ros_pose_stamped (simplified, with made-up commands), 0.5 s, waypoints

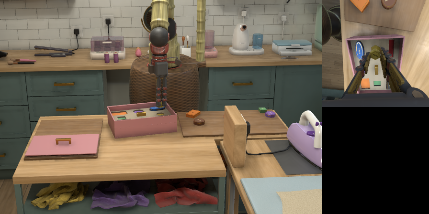R 494 -20 118, -1 0 -100, 97 25 -1, 29. Camera 2557 -10 829, -94 0 -34, 0 100 -1
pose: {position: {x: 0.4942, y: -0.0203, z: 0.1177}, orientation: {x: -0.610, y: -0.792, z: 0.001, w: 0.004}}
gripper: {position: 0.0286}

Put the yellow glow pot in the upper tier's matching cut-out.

pose: {position: {x: 0.4962, y: -0.0202, z: 0.0897}, orientation: {x: -0.610, y: -0.792, z: 0.001, w: 0.004}}
gripper: {position: 0.0229}
